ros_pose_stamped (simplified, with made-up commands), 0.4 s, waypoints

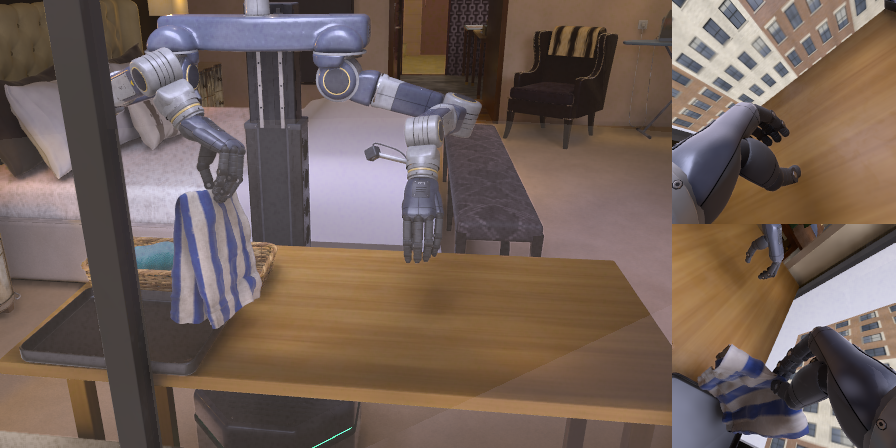R 602 75 277, 24 -1 -97, 1 100 0, 0, tips 16 31 123, 21 46 124, 7 46 125, -13 47 122, -28 49 109. L 471 404 133, 0 0 -100, -100 -1 0, 44, tips 15 -17 124, 21 -77 125, 4 -76 125, -12 -77 122, -27 -79 110. Base. Camera 1582 417 617, -92 -13 -36, -14 99 -1
right_pose: {position: {x: 0.6023, y: 0.0746, z: 0.2772}, orientation: {x: 0.007, y: 0.992, z: -0.002, w: 0.122}}
right_gripper: {position: 0.0000}
right_thumb: {thumb_x: 0.0160, thumb_y: 0.0309, thumb_z: 0.1234}
right_index: {index_x: 0.0212, index_y: 0.0456, index_z: 0.1239}
right_middle: {middle_x: 0.0066, middle_y: 0.0460, middle_z: 0.1250}
right_ring: {ring_x: -0.0126, ring_y: 0.0472, ring_z: 0.1216}
right_little: {little_x: -0.0279, little_y: 0.0493, little_z: 0.1094}
left_pose: {position: {x: 0.4711, y: 0.4035, z: 0.1327}, orientation: {x: 0.712, y: -0.703, z: 0.001, w: 0.002}}
left_gripper: {position: 0.0441}
left_thumb: {thumb_x: 0.0150, thumb_y: -0.0172, thumb_z: 0.1244}
left_index: {index_x: 0.0212, index_y: -0.0765, index_z: 0.1253}
left_middle: {middle_x: 0.0039, middle_y: -0.0762, middle_z: 0.1254}
left_ring: {ring_x: -0.0124, ring_y: -0.0771, ring_z: 0.1216}
left_little: {little_x: -0.0271, little_y: -0.0788, little_z: 0.1096}
base: {forward: 0.0000, left: 0.0000, turn_left: 0.000}

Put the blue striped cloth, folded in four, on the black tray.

right_pose: {position: {x: 0.6004, y: -0.0410, z: 0.1861}, orientation: {x: -0.012, y: 0.982, z: 0.125, w: 0.139}}
right_thumb: {thumb_x: 0.0179, thumb_y: 0.0574, thumb_z: 0.1132}
right_index: {index_x: 0.0189, index_y: 0.0318, index_z: 0.1171}
right_middle: {middle_x: 0.0052, middle_y: 0.0386, middle_z: 0.1209}
right_ring: {ring_x: -0.0126, ring_y: 0.0478, ring_z: 0.1217}
right_little: {little_x: -0.0278, little_y: 0.0492, little_z: 0.1094}
left_pose: {position: {x: 0.4711, y: 0.4034, z: 0.1328}, orientation: {x: 0.711, y: -0.703, z: 0.001, w: 0.002}}
left_gripper: {position: 0.0450}
left_thumb: {thumb_x: 0.0152, thumb_y: -0.0166, thumb_z: 0.1246}
left_index: {index_x: 0.0212, index_y: -0.0767, index_z: 0.1253}
left_middle: {middle_x: 0.0039, middle_y: -0.0762, middle_z: 0.1255}
left_ring: {ring_x: -0.0124, ring_y: -0.0771, ring_z: 0.1215}
left_little: {little_x: -0.0270, little_y: -0.0788, little_z: 0.1097}
